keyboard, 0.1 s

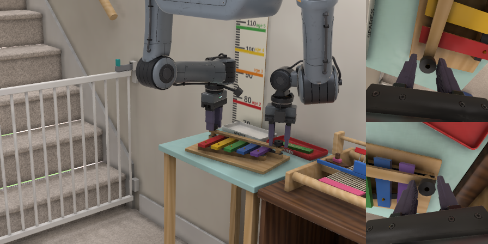R 315 554 1559, 0 100 -1, 96 0 -28, 38. L 115 553 1727, 1 100 0, -58 1 -82, 38. Base. Camera 622, 0 30 95, 100 -1 0

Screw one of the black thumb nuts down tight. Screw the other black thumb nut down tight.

R> x38 L> x38
